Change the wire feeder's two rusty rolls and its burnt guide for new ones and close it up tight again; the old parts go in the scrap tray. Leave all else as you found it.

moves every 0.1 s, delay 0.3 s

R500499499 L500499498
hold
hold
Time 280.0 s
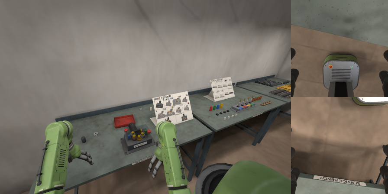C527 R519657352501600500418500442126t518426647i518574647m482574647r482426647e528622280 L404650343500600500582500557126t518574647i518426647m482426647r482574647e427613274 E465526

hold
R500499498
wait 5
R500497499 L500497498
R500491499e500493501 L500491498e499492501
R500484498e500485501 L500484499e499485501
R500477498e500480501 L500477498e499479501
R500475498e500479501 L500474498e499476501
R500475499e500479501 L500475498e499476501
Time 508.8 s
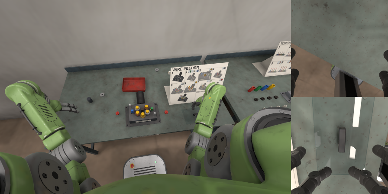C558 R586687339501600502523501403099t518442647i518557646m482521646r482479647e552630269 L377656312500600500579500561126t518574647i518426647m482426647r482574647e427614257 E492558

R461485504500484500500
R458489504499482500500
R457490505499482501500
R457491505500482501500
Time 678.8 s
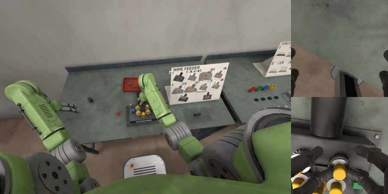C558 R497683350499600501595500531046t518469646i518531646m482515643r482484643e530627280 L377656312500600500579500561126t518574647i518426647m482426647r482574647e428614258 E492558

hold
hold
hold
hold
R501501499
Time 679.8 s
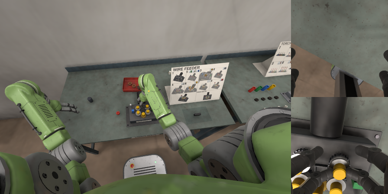C558 R497683349500600501595500531046t518469646i518531646m482515643r482484643e530627280 L377656312500600500579500561126t518574647i518426647m482426647r482574647e427614257 E492558

R501503499
R501504499
R501504499
R501505499
hold
R501506499
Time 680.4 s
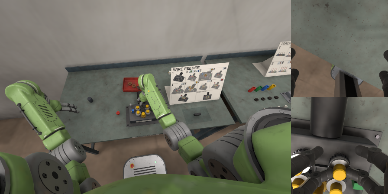C558 R497684350500600501595500531046t518469646i518531646m482515643r482484643e530627280 L377656313500600500579500561126t518574647i518426647m482426647r482574647e427614258 E492558

hold
R502506499
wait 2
R502503499
R502501499
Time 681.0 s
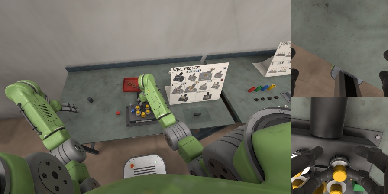C558 R497684350500600501595500531046t518469646i518531646m482516643r482484643e530627280 L377656313500600500579500561126t518574647i518426647m482426647r482574647e427614258 E492558

R501499499
R501497499
hold
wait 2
Rm500511499r500489499
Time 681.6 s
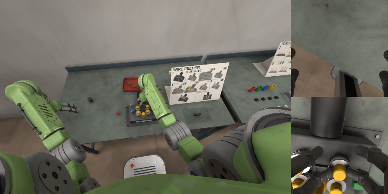C558 R497683349500600501595500531046t518469646i518531646m482516643r482484643e530627280 L377656312500600500579500561126t518574647i518426647m482426647r482574647e427614257 E492558

Rm500509498r500491498
Rm500509497r500492497
Rm500509501r500491501
Rm500504504r500496504
Rm500499504r500501504
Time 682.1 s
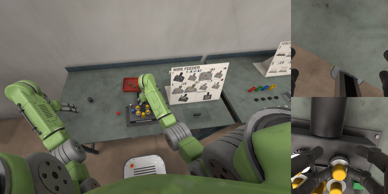C558 R497683349500600501595500531046t518469646i518531646m482521642r482478642e530627279 L377656312500600500579500561126t518574647i518426647m482426647r482574647e427614257 E492558

Rm500498503r500502503
Rm500499502r500502502
hold
hold
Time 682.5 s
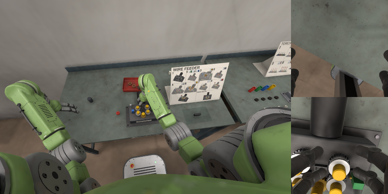C558 R497683349500600501595500531046t518469646i518531646m482527644r482472645e530627279 L377656312500600500579500561126t518574647i518426647m482426647r482574647e427614257 E492558

R500492499
R500484499
R500482499
R500484498
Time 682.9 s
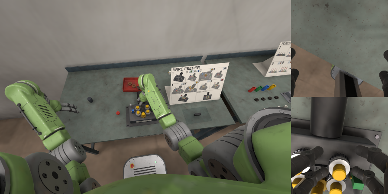C558 R497683349500600501595500531046t518469646i518531646m482527646r482473647e530627279 L377656312500600500579500561126t518574647i518426647m482426647r482574647e427614257 E492558

R501484498
R501485498
R501490499
hold
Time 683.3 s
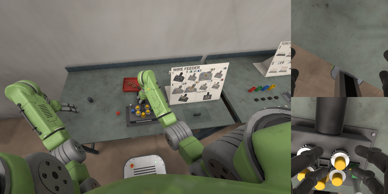C558 R496676349499600501595500531046t518469646i518531646m482527646r482474647e530625280 L377656312500600500579500561126t518574647i518426647m482426647r482574647e427614257 E492558

hold
hold
B502501500
B507504500
B514508500
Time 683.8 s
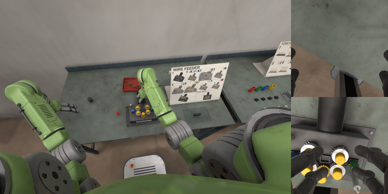C558 R496672349499600501595500531046t518469646i518531646m482527646r482474647e530623280 L377656312500600500579500561126t518574647i518426647m482426647r482574647e427614257 E492558

B522512500
B530516500
B536520500
B542524500
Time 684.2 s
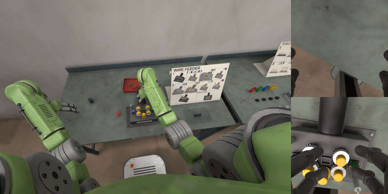C558 R496672350499600501595500531046t518469646i518531646m482527646r482474647e528623282 L377655313499600501579500561126t518574647i518426647m482426647r482574647e426614259 E492558

B546526500
B550528500
B553529500
B555530500
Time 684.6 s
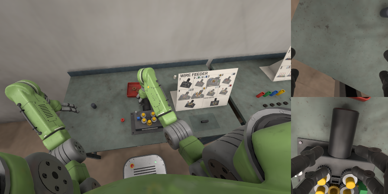C558 R496672349499600501595500531046t518469646i518531646m482527646r482474647e529623281 L377655313500600501579500561126t518574647i518426647m482426647r482574647e427614258 E492558

B555531500
B555531499
B553529499
B551528500
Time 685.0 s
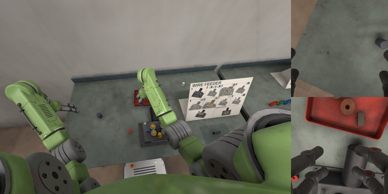C558 R496672349500600501595500531046t518469646i518531646m482527646r482474647e530623280 L377656313500600500579500561126t518574647i518426647m482426647r482574647e427614258 E492558

B547526500
B542524500
B536520500
B531517500
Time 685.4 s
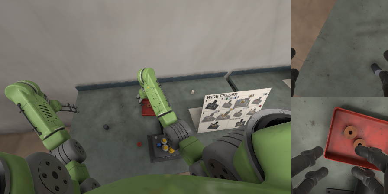C558 R497673348500600501595500531046t518469646i518531646m482527646r482474647e530623279 L377656312500600500579500561126t518574647i518426647m482426647r482574647e428614256 E492558

B524513500
B516509500
B509505500
hold
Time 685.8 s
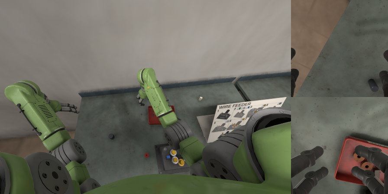C558 R497672348500600501595500531046t518469646i518531646m482527646r482474647e531623279 L378656311500600500579500561126t518574647i518426647m482426647r482574647e429614256 E492558

hold
hold
hold
hold
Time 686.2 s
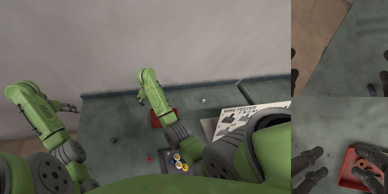C558 R497672348500600501595500531046t518469646i518531646m482527646r482474647e531623278 L378656311500600500579500561126t518574647i518426647m482426647r482574647e429614256 E492558

hold
hold
hold
hold
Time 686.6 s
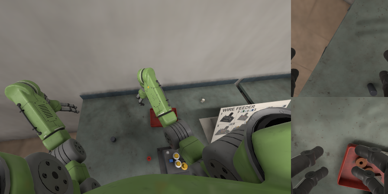C558 R496672349499600501595500531046t518469646i518531646m482527646r482474647e529623280 L377655312500600500579500561126t518574647i518426647m482426647r482574647e427614258 E492558

R509499501500502500500t500502500i500497500m500498500r500503500
R518500505500504500500t500504500i500495500m500497500
R528501509500506500500t500504500m500497500
R534500511500507500500t500504500i500495500
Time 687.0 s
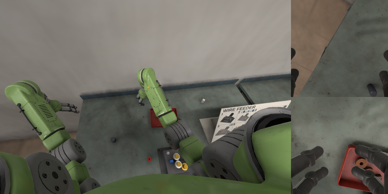C558 R496672349500600501595500531046t518469646i518531646m482527646r482474647e530623280 L377656312500600500579500561126t518574647i518426647m482426647r482574647e428614257 E492558

R537499513500508500500t500504500
R537498513500508500500t500507498i500490497m500490497r500511497
R537498513500508500500t500501500i500499500m500500501r500501500
R537499514501508500500t500504499i500493498m500493498r500507498
